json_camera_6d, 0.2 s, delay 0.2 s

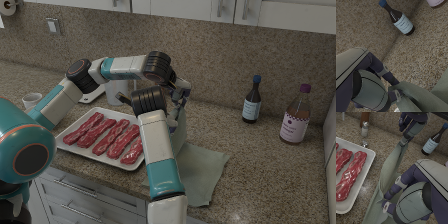R -48 74 831, -26 75 60, 55 -39 74, 0, tips 16 40 122, 21 55 121, 6 36 87, -8 31 78, -18 32 70. L 42 -22 988, -5 77 64, -70 42 -57, 0, tips 16 -40 122, 21 -55 121, 6 -37 87, -9 -32 78, -18 -32 70. Camera 698, 0 -85 -53
{"right": {"position": [-0.048, 0.074, 0.831], "rotation": [-0.792, -0.526, 0.312, 0.551, -0.394, 0.735], "gripper": 0.000, "thumb": [0.016, 0.040, 0.122], "index": [0.021, 0.055, 0.121], "middle": [0.006, 0.036, 0.087], "ring": [-0.008, 0.031, 0.078], "little": [-0.018, 0.032, 0.070]}, "left": {"position": [0.042, -0.022, 0.988], "rotation": [0.711, 0.477, -0.516, -0.701, 0.425, -0.573], "gripper": 0.000, "thumb": [0.016, -0.040, 0.122], "index": [0.021, -0.055, 0.121], "middle": [0.006, -0.037, 0.087], "ring": [-0.009, -0.032, 0.078], "little": [-0.018, -0.032, 0.070]}}

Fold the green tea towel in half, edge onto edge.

{"right": {"position": [-0.058, 0.065, 0.832], "rotation": [-0.798, -0.506, 0.328, 0.553, -0.398, 0.732], "gripper": 0.000, "thumb": [0.016, 0.045, 0.120], "index": [0.020, 0.051, 0.119], "middle": [0.006, 0.037, 0.087], "ring": [-0.008, 0.031, 0.078], "little": [-0.017, 0.032, 0.071]}, "left": {"position": [0.032, -0.031, 0.989], "rotation": [0.712, 0.467, -0.524, -0.701, 0.429, -0.570], "gripper": 0.000, "thumb": [0.016, -0.046, 0.120], "index": [0.021, -0.050, 0.119], "middle": [0.006, -0.037, 0.087], "ring": [-0.009, -0.032, 0.078], "little": [-0.018, -0.033, 0.071]}}
